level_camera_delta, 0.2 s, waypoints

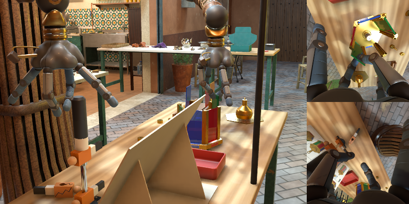R -250 236 896, 0 100 0, 20 0 98, 35, tips 0 -27 179, 146 0 157, 0 27 179, -146 0 158. L 226 291 1249, 3 100 3, -98 3 -19, 0, tips 0 9 178, 127 0 172, 0 -8 178, -129 0 171. Base. Camera 474, 0 24 97, 100 2 0

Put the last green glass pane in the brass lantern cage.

R500500500500500500499t500500500i500500500m500499499r500500500 L500526501500500500501t500477484i502500499m500534474r500500500 B500500500
